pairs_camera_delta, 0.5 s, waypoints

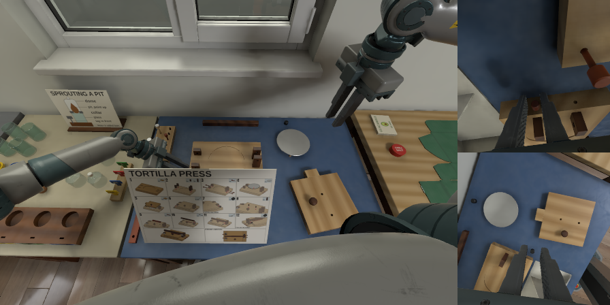R 287 -94 527, 0 54 84, 25 82 -52, 23. L -181 71 807, 64 43 64, 2 -84 55, 23. Base. Head -14 57. Camera 740, 0 -54 -84

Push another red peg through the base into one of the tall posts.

R: position x=-160 y=+9 z=+85 rotation rx=+4.0 ry=+3.2 rz=+21.9 | L: position x=-85 y=-32 z=-124 rotation rx=-0.2 ry=-6.3 rz=+4.4 | base forward=+0 left=+0 turn_left=+0.0
